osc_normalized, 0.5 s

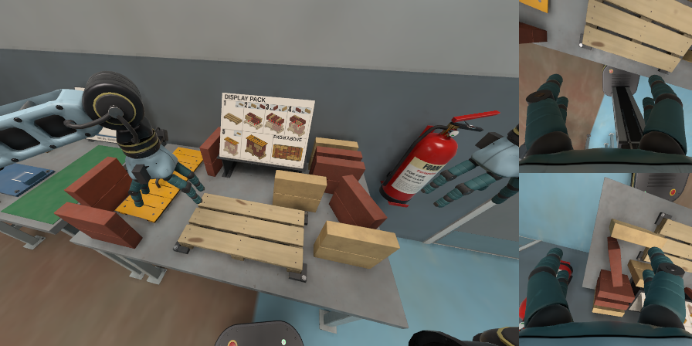R 337 -469 418, 0 0 -100, 0 100 0, 112, tips 19 -66 131, 19 66 131, -19 66 131, -19 -66 131. L 399 188 394, 0 0 -100, 0 -100 0, 112, tips 19 66 131, 19 -66 131, -19 -66 131, -19 66 131. Base. Camera 131 -5 719, 71 -5 -71, -7 -100 0

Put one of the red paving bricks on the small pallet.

[0.011, -0.011, -0.005, 0.000, 0.000, 0.000, -1.00, 0.000, 0.000, 0.000, 0.000, 0.000, 0.000, 0.000, 0.000, 0.000, 0.000, 0.000, 0.000, 0.011, -0.012, -0.002, 0.000, 0.000, 0.000, -1.00, 0.000, 0.000, 0.000, 0.000, 0.000, 0.000, 0.000, 0.000, 0.000, 0.000, 0.000, 0.000, 0.712, -0.402, -0.030]
